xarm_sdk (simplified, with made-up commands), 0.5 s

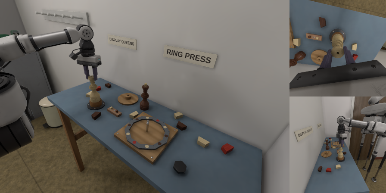R 683 192 184, 0 1 -100, -22 98 1, 36. Base. Camera 189 -365 498, 77 36 -52, 45 -89 5
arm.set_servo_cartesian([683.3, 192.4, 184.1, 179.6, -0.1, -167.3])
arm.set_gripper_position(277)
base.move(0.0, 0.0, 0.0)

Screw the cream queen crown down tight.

arm.set_servo_cartesian([683.2, 192.4, 184.1, 179.5, -0.1, -196.7])
arm.set_gripper_position(0)
base.move(0.0, 0.2, 0.0)
